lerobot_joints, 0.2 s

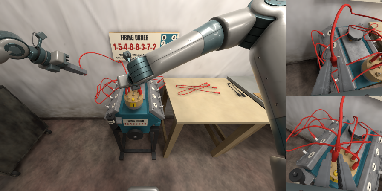R joints 120 13 -108 122 58 -66 100, 598 84 260, 68 28 -67, 39 -92 0, 14. L joints 121 71 -106 113 92 -54 43, 659 354 308, 63 -33 -70, -15 -94 31, 14. Torso joints 658. Base. Head 0 40. Camera 140 3 573, 76 0 -65, 0 -100 0
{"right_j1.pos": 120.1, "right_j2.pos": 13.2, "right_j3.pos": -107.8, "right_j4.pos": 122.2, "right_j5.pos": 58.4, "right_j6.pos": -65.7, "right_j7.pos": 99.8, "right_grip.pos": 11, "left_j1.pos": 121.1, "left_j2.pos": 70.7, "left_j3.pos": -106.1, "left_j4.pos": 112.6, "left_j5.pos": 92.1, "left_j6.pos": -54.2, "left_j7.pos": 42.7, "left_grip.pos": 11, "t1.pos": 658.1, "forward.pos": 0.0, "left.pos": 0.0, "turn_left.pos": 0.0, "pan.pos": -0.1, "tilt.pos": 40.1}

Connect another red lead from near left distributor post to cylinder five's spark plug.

{"right_j1.pos": 114.1, "right_j2.pos": 10.4, "right_j3.pos": -110.6, "right_j4.pos": 119.5, "right_j5.pos": 51.0, "right_j6.pos": -65.7, "right_j7.pos": 102.2, "right_grip.pos": 0, "left_j1.pos": 118.5, "left_j2.pos": 71.6, "left_j3.pos": -106.8, "left_j4.pos": 109.4, "left_j5.pos": 92.8, "left_j6.pos": -50.6, "left_j7.pos": 40.9, "left_grip.pos": 0, "t1.pos": 659.1, "forward.pos": 0.0, "left.pos": 0.0, "turn_left.pos": 0.0, "pan.pos": 0.0, "tilt.pos": 40.0}
